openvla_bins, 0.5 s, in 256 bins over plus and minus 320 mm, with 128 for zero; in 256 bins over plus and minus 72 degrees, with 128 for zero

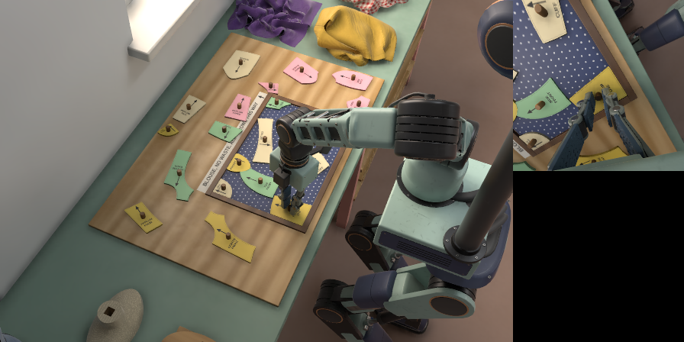R 82 79 1420, 0 60 80, 73 55 -41, 17. Base. Camera 1220, 0 -60 -80

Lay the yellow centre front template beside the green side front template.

128 126 125 128 128 128 51 128 128 128
